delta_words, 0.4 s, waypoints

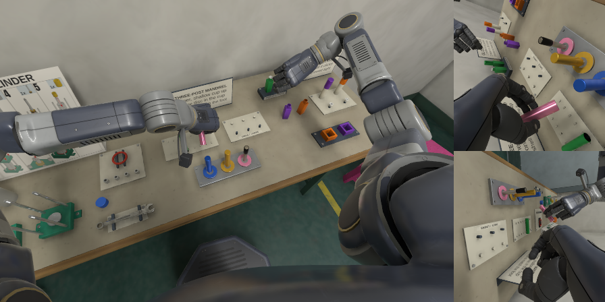R 173 459 537, -49 78 39, -61 0 -79, 6, tips 17 32 106, 18 62 108, 6 43 74, -10 40 66, -21 39 60. L -80 489 370, -29 87 40, -92 -14 -36, 14, tips 15 -33 124, 24 -61 126, 6 -62 125, -10 -42 56, -22 -42 51. Base. Head -14 59. Camera 635, 0 86 51, 100 0 0

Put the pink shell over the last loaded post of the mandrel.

R right 0 open 1t500500501i500499500m500500500r500500500l500500500 L right 50 up 20 near 10 tipaway 13 tipleft 10 close 13t503479493i498513495m499508497r500500500l500500500 B500500500 E501500
